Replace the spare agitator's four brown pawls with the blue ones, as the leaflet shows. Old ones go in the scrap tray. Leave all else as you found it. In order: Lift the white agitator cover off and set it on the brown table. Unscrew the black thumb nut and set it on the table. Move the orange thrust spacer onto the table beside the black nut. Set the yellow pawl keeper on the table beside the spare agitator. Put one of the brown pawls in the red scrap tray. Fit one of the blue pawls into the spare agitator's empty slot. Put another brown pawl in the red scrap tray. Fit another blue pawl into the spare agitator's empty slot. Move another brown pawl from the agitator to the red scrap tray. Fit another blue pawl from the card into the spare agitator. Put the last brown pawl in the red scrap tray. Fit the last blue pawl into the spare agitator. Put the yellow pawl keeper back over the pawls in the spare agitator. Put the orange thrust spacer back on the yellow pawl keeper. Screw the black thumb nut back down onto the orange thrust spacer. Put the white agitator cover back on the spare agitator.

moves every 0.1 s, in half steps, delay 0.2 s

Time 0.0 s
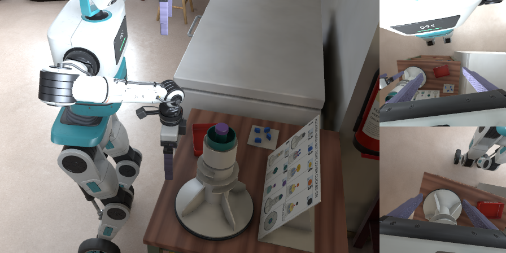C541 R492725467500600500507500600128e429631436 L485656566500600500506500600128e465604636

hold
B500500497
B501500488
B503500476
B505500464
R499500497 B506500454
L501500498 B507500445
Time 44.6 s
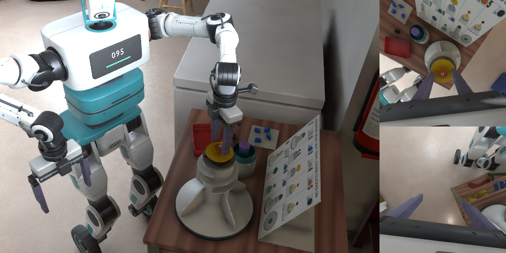C541 R418725431500600500572500570128e350631450 L529711470500600500544500410056e530648545

hold
L500500500500500500460
L500500500500500500460
L500500500500500500460
L500500500500500500460
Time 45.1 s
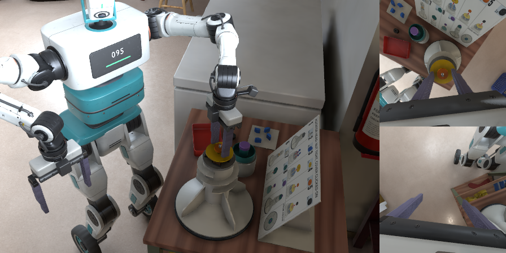C541 R418725431500600500572500570128e350631450 L529712470500600500544500410052e530648545

hold
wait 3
L500486500
L500474500
L500462500
L501460506
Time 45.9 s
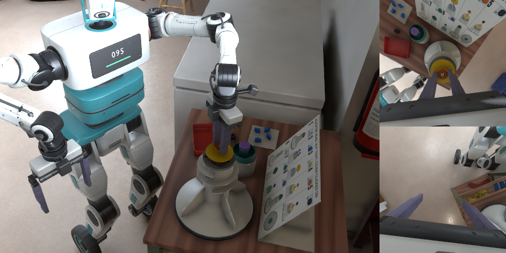C541 R418725431500600500572500570128e350631450 L529710470500600500544500410034e530648545

L506476535
L513498567
L520518585
L520532593
L518542596
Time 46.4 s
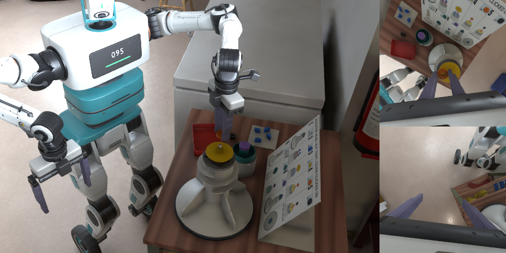C541 R418725431500600500572500570128e350631450 L532706482501600499544499410034e537644557

L518544596
L519544594
L519544594
L520546593
L520546593
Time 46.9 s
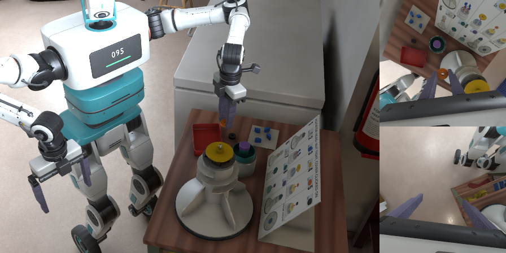C541 R418725431500600500572500570128e350631450 L537718509500600500544499410034e547650584

L518548592e502524590
L518550592e495524590
L519550590
L518552589
L518554589
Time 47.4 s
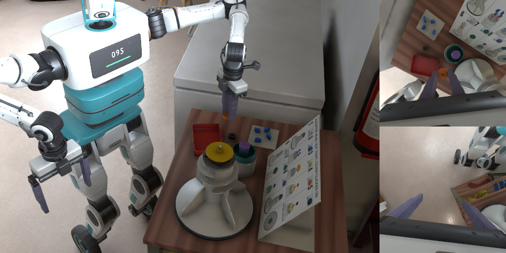C541 R418725431500600500572500570128e350631450 L543731534500600500544500410034e546658609

L518556589
L518558584
L517560583
L516564580
L517568579
